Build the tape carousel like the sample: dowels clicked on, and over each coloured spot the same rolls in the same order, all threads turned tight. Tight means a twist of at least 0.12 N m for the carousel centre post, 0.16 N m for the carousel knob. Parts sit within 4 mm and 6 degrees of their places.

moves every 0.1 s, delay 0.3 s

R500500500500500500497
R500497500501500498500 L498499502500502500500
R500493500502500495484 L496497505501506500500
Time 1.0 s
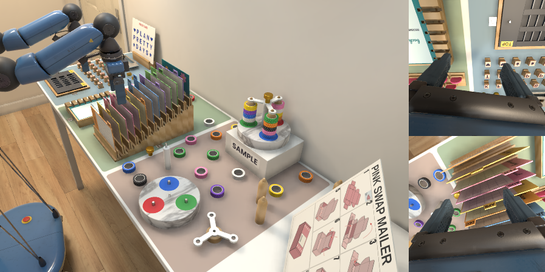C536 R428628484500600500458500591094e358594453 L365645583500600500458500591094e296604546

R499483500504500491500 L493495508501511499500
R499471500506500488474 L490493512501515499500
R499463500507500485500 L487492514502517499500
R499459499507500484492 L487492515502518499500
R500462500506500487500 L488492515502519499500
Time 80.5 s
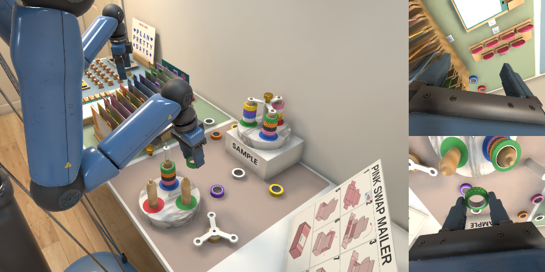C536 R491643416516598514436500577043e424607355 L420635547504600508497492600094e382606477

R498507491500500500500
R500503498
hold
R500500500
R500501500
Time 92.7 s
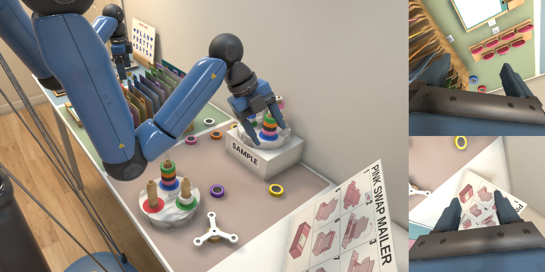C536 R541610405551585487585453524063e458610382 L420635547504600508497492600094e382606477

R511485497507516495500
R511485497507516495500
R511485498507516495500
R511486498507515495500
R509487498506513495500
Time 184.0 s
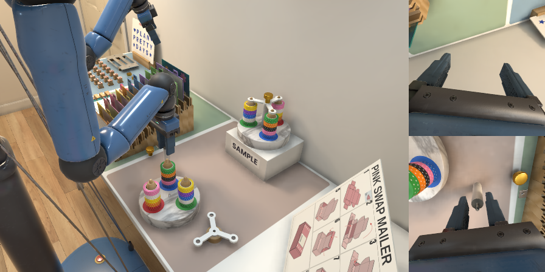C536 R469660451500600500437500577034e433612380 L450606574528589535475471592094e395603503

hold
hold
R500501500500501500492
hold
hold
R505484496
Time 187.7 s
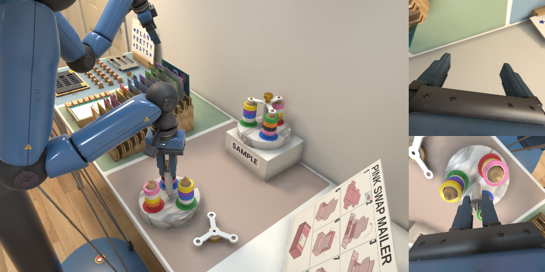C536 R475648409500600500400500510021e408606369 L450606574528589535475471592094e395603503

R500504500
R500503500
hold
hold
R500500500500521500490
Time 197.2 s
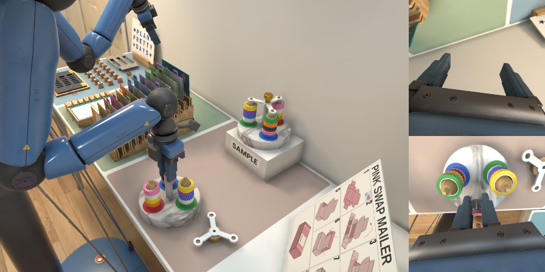C536 R475651410500600500570500428021e408605368 L450606574528589535475471592094e395603503

R500500500500456500500
R500500500500447500500
R500500500500446500500
R500499499500446500500
R500499499500446500500
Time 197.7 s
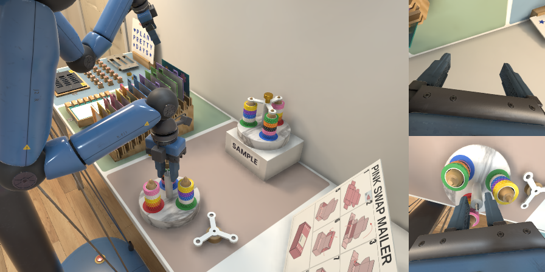C536 R475651410500600500598500478031e408605368 L450606574528589535475471592094e395603503

R500500500500446500500
R500500500500445500500
R500500500500445500500
R500500500500446500500
R500500500500446500500
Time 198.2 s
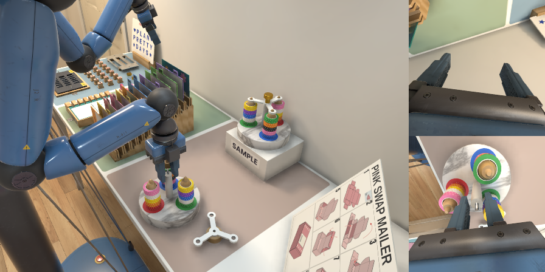C536 R475651409500600500569500573031e408605368 L450606574528589535475471592094e395603503

R500500500500446500500
R499500500500446500500
R500499500500446500500
R500499500500446500500
R500500500500446500500
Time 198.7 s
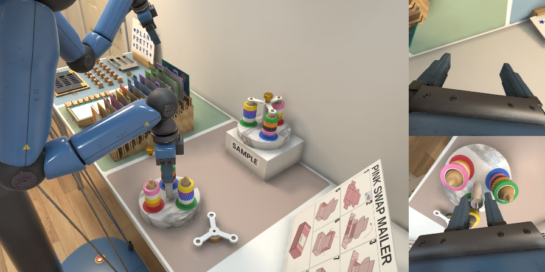C536 R475651410500600500472500596031e407605368 L450606574528589535475471592094e395603503

R500500500500446500500
R500500500500445500500
R500500500500446499500
R500500500500446499500
R500499499500446500500
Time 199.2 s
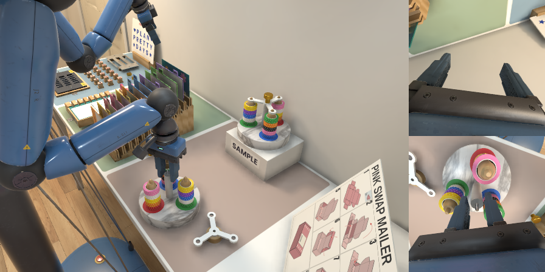C536 R475651410500600500403500525031e408606368 L450606574528589535475471592094e395603503

R500499499499446500500
R500500500500446500500
R500500500500446500500
R500500500500446500500
R499500500500445500500
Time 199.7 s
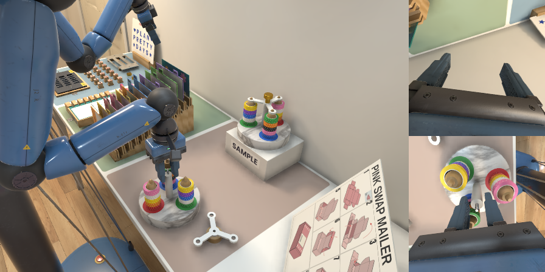C536 R475651409500600500429500430031e408605368 L450606574528589535475471592094e395603503

R500500500500445500500
R500500500500450500482
R500500500500468500500
R500500500500490500500
R500499500500519500500
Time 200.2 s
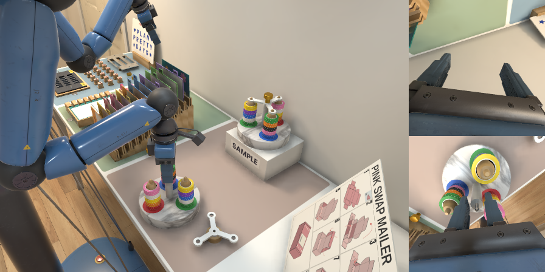C536 R475651410500600500522500402031e408606368 L450606574528589535475471592094e395603503

R500499500500544500500
R500499500500554500500
R500499500500554500500
R500499500500554500500
R500499500500555500500
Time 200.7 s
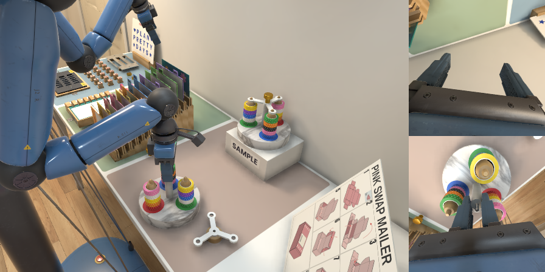C536 R475651410500600500479500402021e408606368 L450606574528589535475471592094e395603503

R500499500500555500500
R500499500500555500500
R500499500500555500500
R500499500500554500500
R500499500500554500500
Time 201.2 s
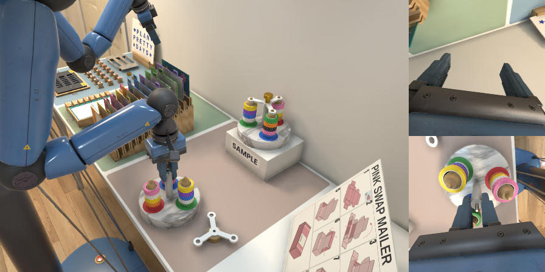C536 R475651410500600500405500469021e408606368 L450606574528589535475471592094e395603503

R500499500500555500500
R500499500500555500500
R500499500500555500500
R500499500500555500500
R500499500500554500500
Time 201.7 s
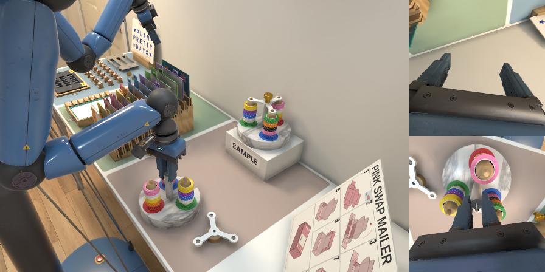C536 R475651410500600500425500567021e407605368 L450606574528589535475471592094e395603503

R500499500500554500500
R500499500500555500500
R500499500500555500500
R500499500500555500500
R500499500500555500500
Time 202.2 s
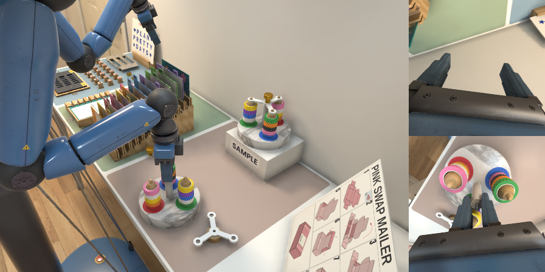C536 R475651410500600500520500598021e407605368 L450606574528589535475471592094e395603503

R500499500500555500500
R500499499500555500500
R500499499500555500500
R500499500500555500500
R500499500500555500500
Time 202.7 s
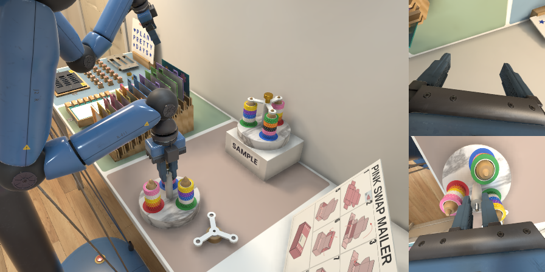C536 R475651410500600500595500532021e407605368 L450606574528589535475471592094e395603503

R500499499500554500500
R500499499500551500500
R500499500500532500500
hold
hold
